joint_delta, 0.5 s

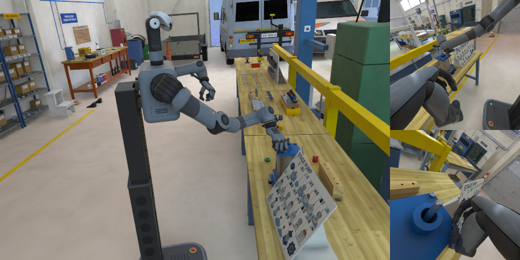R joints 47 -1 -40 46 -4 -103 120, 632 -108 221, 1 -7 -100, 15 -99 7, 3, tips 17 32 107, 25 59 110, 6 44 72, -13 40 63. L joints -33 68 33 119 118 -84 -33, 333 381 393, -33 -28 -90, -64 77 0, 10, tips 18 -28 108, 26 -65 109, 6 -44 74, -13 -40 67. Torso joints 914. Base. Camera 46 -1383 933, 11 92 -38, 99 -14 -7

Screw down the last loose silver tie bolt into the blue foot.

R362703407830505717149502t501502500i500499499m500500503r500500503 L502501499497502499500500t500500500i501500500m500500500r500500500 T499 B500500500
